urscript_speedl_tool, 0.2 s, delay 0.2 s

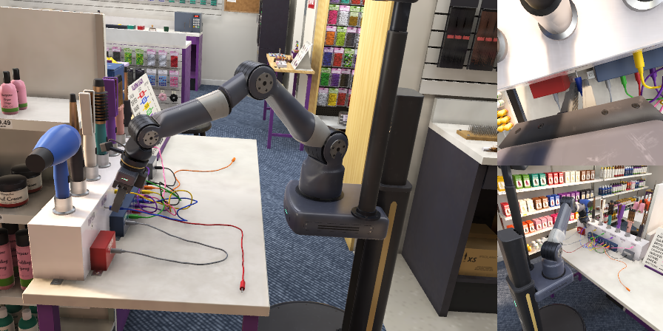R -313 545 1101, -34 94 -1, -1 0 100, 11. Base. Camera 661, 2 35 94, 100 -7 0

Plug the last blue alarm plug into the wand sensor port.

speedl(in_tool([0.006, -0.001, 0.000, -0.03, 0.01, 0.01]), a=5)
rq_move(255)
set_base([0.000, 0.000, 0.00])
